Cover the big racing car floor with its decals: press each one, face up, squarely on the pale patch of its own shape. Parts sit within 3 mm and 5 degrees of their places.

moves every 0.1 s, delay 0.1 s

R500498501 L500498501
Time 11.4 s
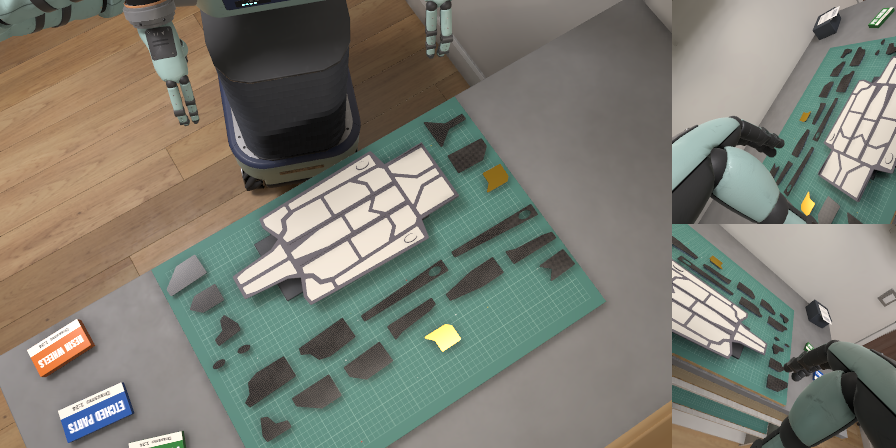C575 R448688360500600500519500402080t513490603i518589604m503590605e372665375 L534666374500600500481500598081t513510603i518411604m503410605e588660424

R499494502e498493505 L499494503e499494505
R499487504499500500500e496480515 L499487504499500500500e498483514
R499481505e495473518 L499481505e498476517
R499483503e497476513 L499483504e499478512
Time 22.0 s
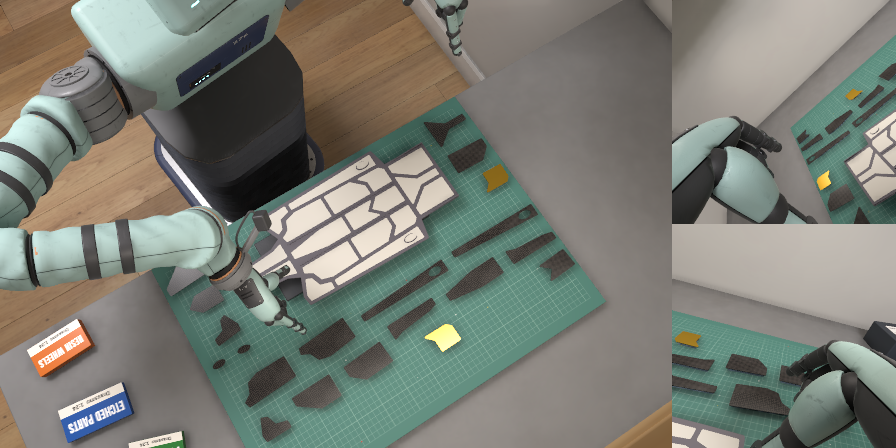C575 R486719285548587515529500404058t513491604i513586605m505536563e386663292 L535661368500600500437500577058t513509604i513414605m505464563e555651443

R488506497499495500500t500511496i500488491 L508527503496502504500t500489496i500512491
R483511494500492500500t500513489i500491488 L513543505494502507500t500487489i500509488
R478514492500490500500t500512487i500491489 L515554506493502508500t500488487i500509489
R476515491500490500500t500511490i500490494 L516558506493503508500t500489490i500510494
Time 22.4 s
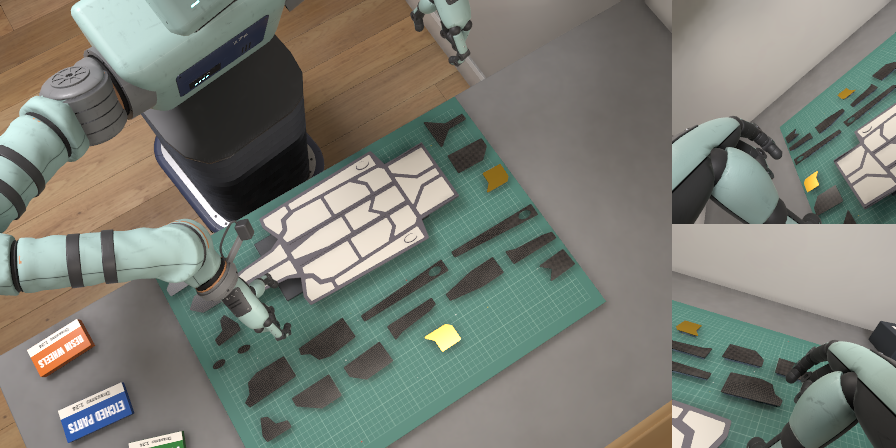C575 R479724283546587519539500408034t513507595i513570594m505536563e377668293 L540679369491599492439501579034t513493595i513430594m505464563e559664454

R476515491500490500500t500510495i501490497 L520558503493503509500t500490495i501510497
R476515491499490500500t501510498i501495499 L529557497493503509500t501490498i501510499
R476514491499489500500t501504500i501495500 L533558495493503509500t501491500i500505500
R477513491500489500500i500496500 L529558499493503509500i501504500
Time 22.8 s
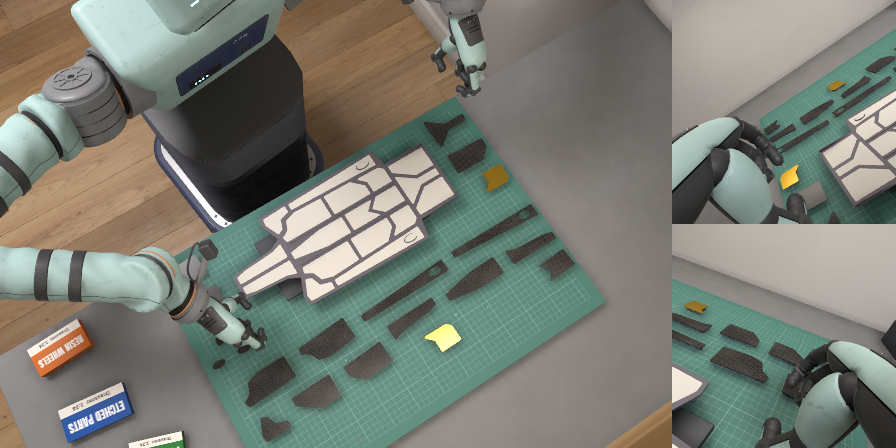C575 R469731279543587525553499415018t514518590i514561591m505536563e366674297 L551706368477596483443501582016t514481590i514441591m505464563e557674469

R477509491500490500500 L521558505493503509500t499503500i500501500m500500499
R476503492500490500500t500501500 L513558509493502509500t499505500i500501500m500499500
R478502493500490500500 L505551511494502508500t500499500i500501500
R482506494499491500500t500502499i501497499m500500499 L499538511495502507500t501497500
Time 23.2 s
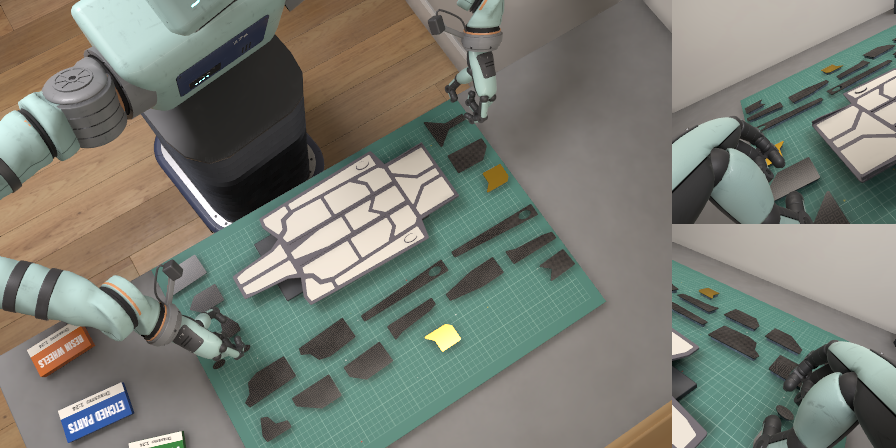C575 R459734275539587532565499424016t514518591i514558591m505536563e359677301 L557731371464590475446502584017t513482591i514443591m505463562e554677474

R486512495499493500500t500501500i500499500m501500500 L498527508496501505500t501496500i500501500
R491517497500496500500t500501500i500499500 L499521504498501503500t500499499i500503499
R496515499t500502500i499501500 L500516502t500499500i500501500
R499507500i500501500 Lt500499500i500502500
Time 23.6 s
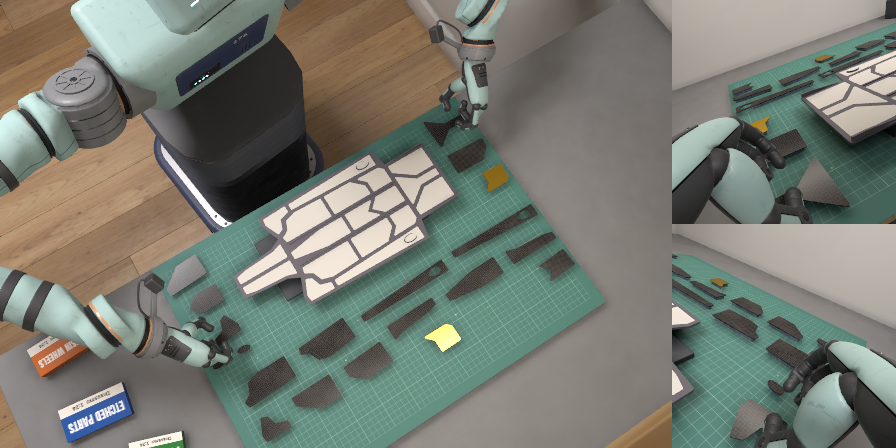C575 R455741273537587534570498429014t514520590i514557591m506536562e358678301 L557741373459587473448502585012t514479590i514444591m505463562e555678474

Rt500501500 L500500501t501496499i501504499m500500498
R499498502 Lt501499500i500499500m500501500
hold
Lm500500501
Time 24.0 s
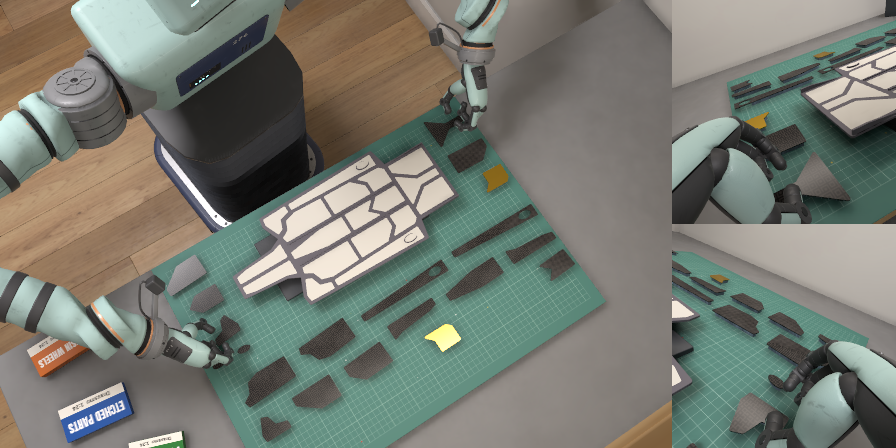C575 R455742273537587534570498429013t514521590i514558591m506536562e358678301 L557742373459587473448502585010t515477590i515444591m505464562e555678473

Lt500501500
L499497500499500500500
hold
hold
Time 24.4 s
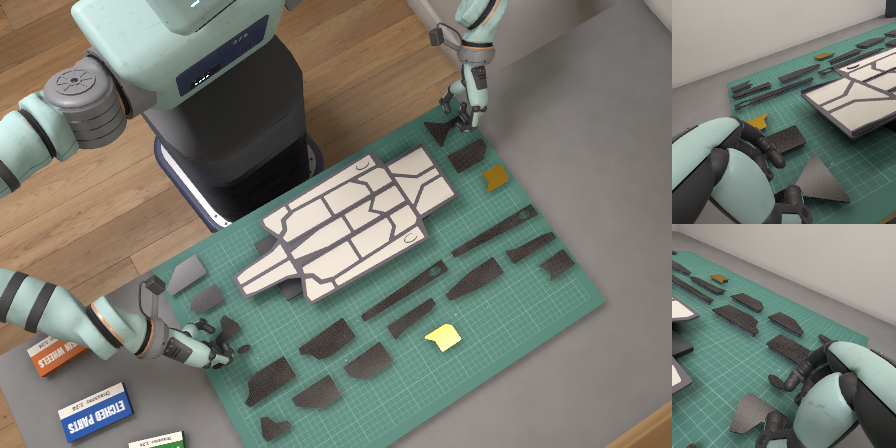C575 R455742273537587534570498429013t514521590i514558591m506536562e358678301 L557741373459587472448503585012t515477590i514443591m505463562e554678474

hold
R500507501 L500507500
R500514501 L500515500
R500512501 L500513500
R500506501 L499506500
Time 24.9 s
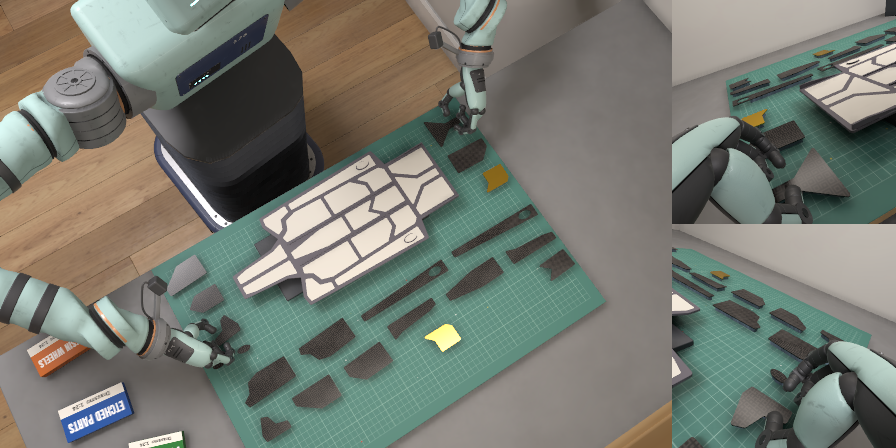C575 R455746273537587534570498429013t514521590i514558591m506536562e360678300 L557746372459587472448502585012t515477590i514443591m505463562e556679472

L499501501
R499499501
hold
hold
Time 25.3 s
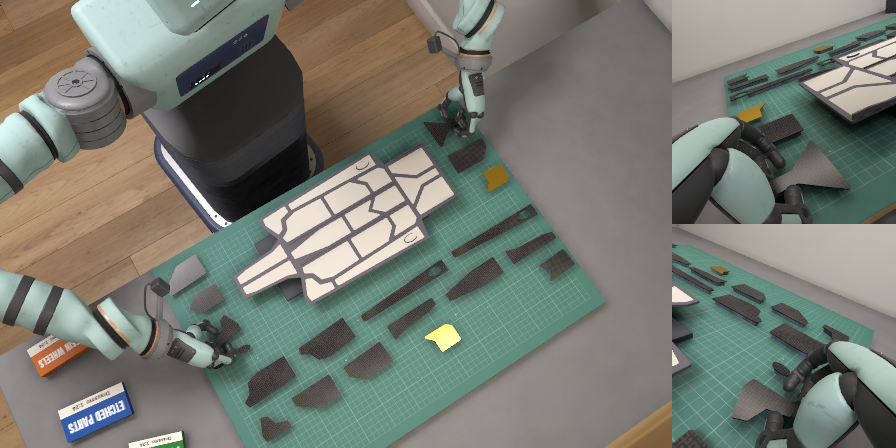C575 R455747273537587534570498429013t514521590i514558591m506536562e360678300 L557747372459587472448502585012t515477590i514443591m505463562e556679471

Rt500503500i500498500 Lt500497500i500502500
Rt500505500i500496500 Lt500495500i500505500
Ri500496501
Rt501503500i501496501 Li501505500
Ri501495500 Li501505500
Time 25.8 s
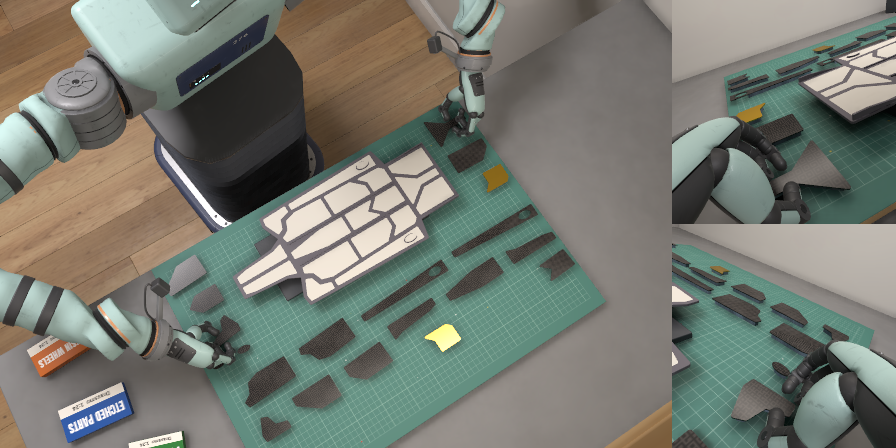C575 R455747273537587534570498429007t514525591i515554592m506536562e360678300 L557747372459587472448502585005t515473590i515447591m505463562e556679471

Ri501495500 Lt500499500i501505500
Rt500498499i500499499 Lt500498500i500503500
Rt500501498i500498498m500500498 Lt500501499i500501499
Rt500502499i500496498m500500497 Lt500499498i500503497m500500498
Rt500503499 Lt500498498m500500497
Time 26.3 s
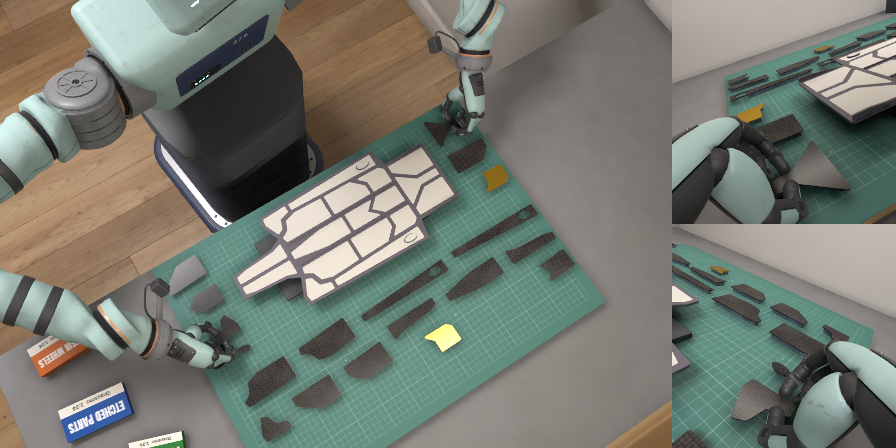C575 R455747273537587534570498429005t515526590i515550591m506536561e360678300 L557747372459587472448502585004t515473590i515450592m505463562e556679471

Rm500500497 Lt500497499i501505498
R499496502t500504499 L499496501m500500497
R500493502500499500500m500500497 L499493501
R500485501i501496498 L499485501m500500497
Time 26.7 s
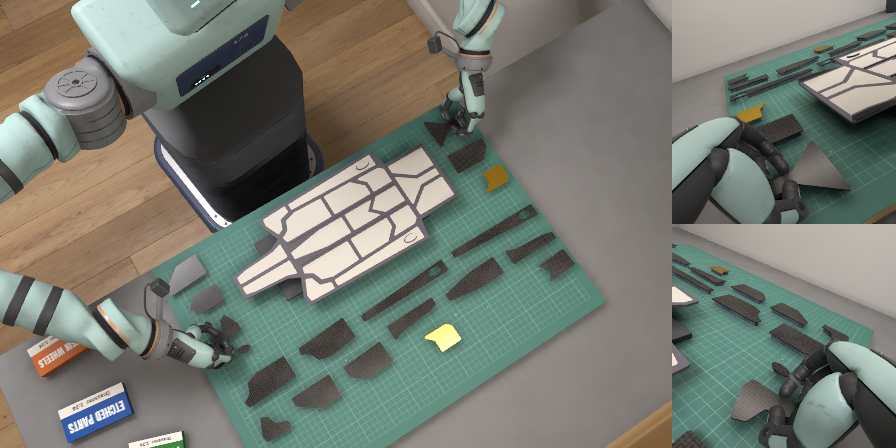C575 R455746273536587534570498429004t515526590i515550591m506536558e360678300 L557746372458587472448502585004t515473590i516451592m505463559e556678472

R500479502500501500500 L500479500
R501476506501508500500m500500498 L499476498m500500497
R503475509501516500500 L497475496
R509483504500524500500 L495482493
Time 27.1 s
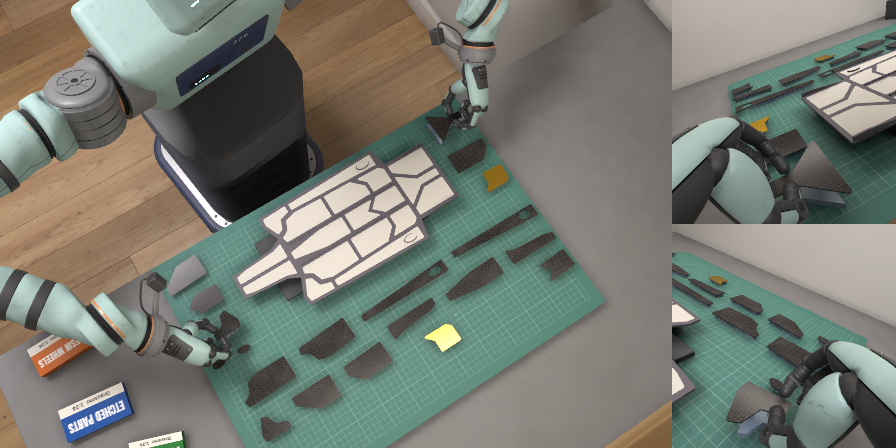C575 R456738275539587532565499424004t515526590i516549591m506536555e356678303 L557738372459587472448502585004t515474590i516451592m505463555e554677474

R515491496499530500500 L495490491
R522494493499534500500t500504498m500501499 L495496489
R533496496500540500500e557484468 L494498487
R540497506499544499500e584477465 L492498486
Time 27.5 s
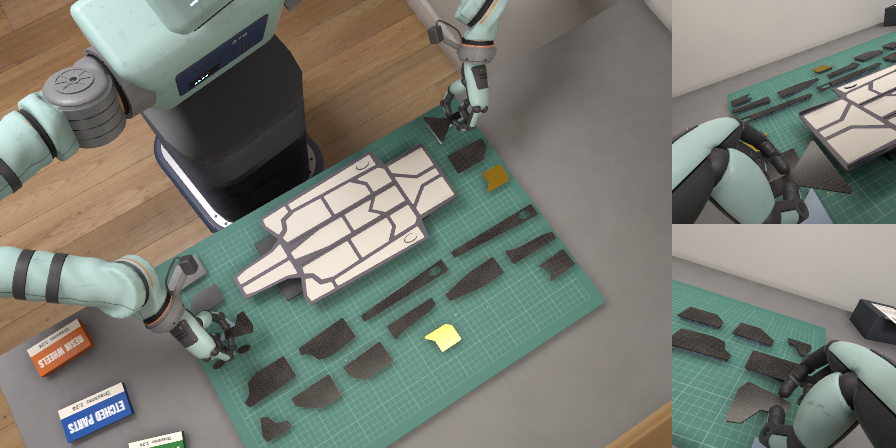C575 R464734273548587511524500403004t515526590i516549591m506537554e370674295 L554734367459587472448502585004t515474590i516451592m505463555e557678470

R538497527499546499500 L492498487
R527498547499547500500 L492498487
R507498558499547501500 L492499487
R489499560499546501500 L492498487
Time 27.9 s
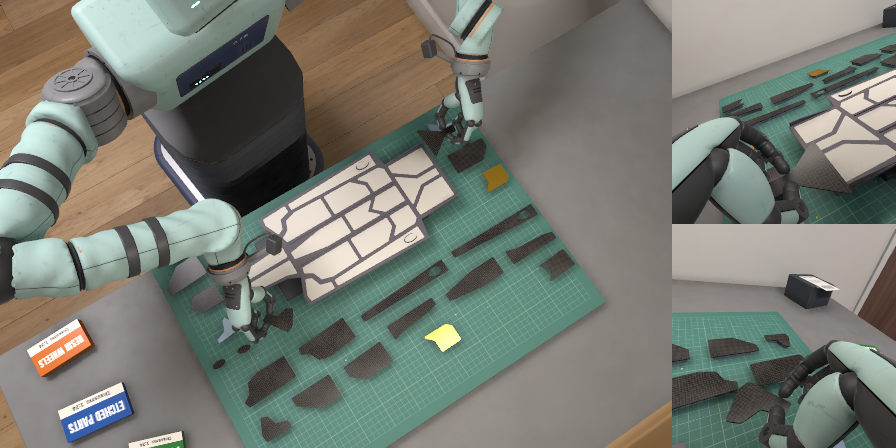C575 R477734285545586477456499410004t515526590i516549591m506537554e413664289 L551734361458587472448502585004t515474590i516451592m505463555e561679464

R478500554500546501500 L491498486
R479500546501547501500e552503516 L490498485
R493500536501547501500e545510514 L491498485
R507499531501547502500e539516511 L492498485
